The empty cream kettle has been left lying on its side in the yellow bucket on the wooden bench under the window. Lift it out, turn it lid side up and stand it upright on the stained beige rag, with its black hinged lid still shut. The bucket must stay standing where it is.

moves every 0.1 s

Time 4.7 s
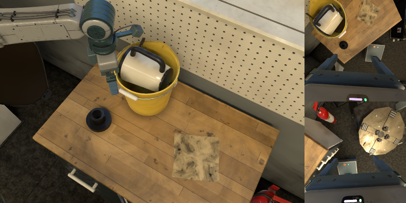C561 R593747192500600500524500403110e511727172 L471675367500600500524500403110e381634365

R499500499 L498500498500500500460
L499502504500501499460
L501504513501503497460
R499501499 L504508524502505494500
L507513533503507492500
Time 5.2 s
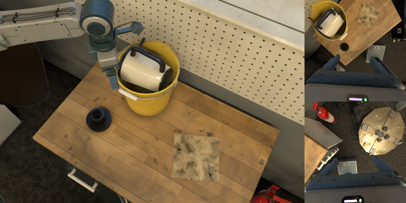C561 R593747192500600500524500403110e512727172 L472676372504600501520500402084e381639367

L509516536503507492465
L510518535502507493500e512552509
L511520529502507495500e521563507
L514522522502507496500e531573505
L517525516501507497500
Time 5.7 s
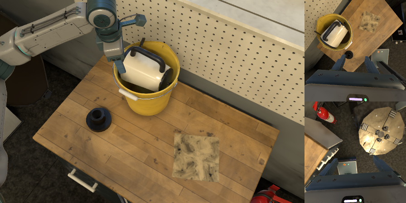C561 R593747192500600500524500403110e511727172 L478683385513599502510501400060e388664371

L521529518501508497500
L526536525501510496500
L529539535501513496500
R499500499 L527536546502516496500
L522530555504519496500
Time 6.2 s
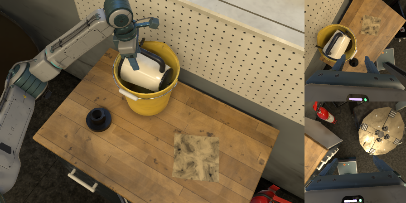C561 R593747192500600500524500403110e511727172 L489697399519598500493501400060e404687369

L516525561505521497500
L509521562505522499500
L503520559505522502500
L499520552504522504500
L496524542503520506500
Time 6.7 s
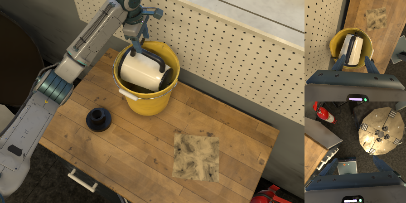C561 R593747192500600500524500403110e511727172 L493706424518598498463505407060e423692366

L495526531502516506500
L496527520502512505500
L496522512502508504500
hold
hold
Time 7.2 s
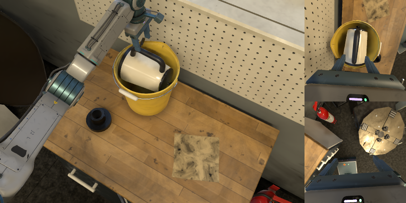C561 R593747192500600500524500403110e511727172 L492715431512599498450504414060e433691364

hold
hold
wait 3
L498500497
L497500497
hold
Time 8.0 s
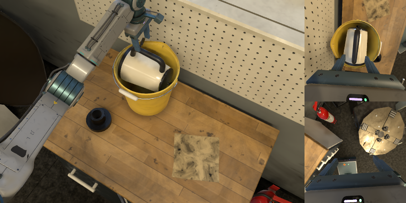C561 R593747192500600500524500403110e511727172 L492715431511599498450504414060e432691364

hold
hold
L500507498
L501515499500501501486
L501527499499501502500
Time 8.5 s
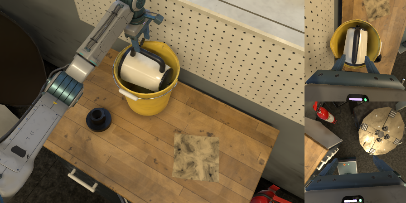C561 R593747192500600500524500403110e511727172 L492717431511599498449504414060e432692364

L502535499498502503500
L502541498
L503542497
L502539498501500501500
L501533497
